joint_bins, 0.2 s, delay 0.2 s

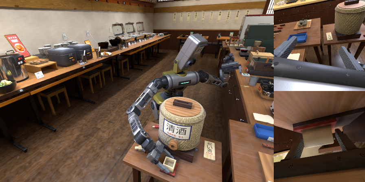R joints 31 53 -15 72 -82 64 -58, 567 -387 734, 59 57 -57, -69 72 0, 78. L joints -8 64 78 137 -56 81 -17, 265 277 1057, 71 -64 -30, -70 -61 -37, 110. Torso joints 215. Base. Camera 1010 -701 1446, -85 27 -45, 32 95 -3

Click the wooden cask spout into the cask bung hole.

108 144 141 144 135 120 146 181 128 128 128 128 128 128 128 255 128 128 128 128
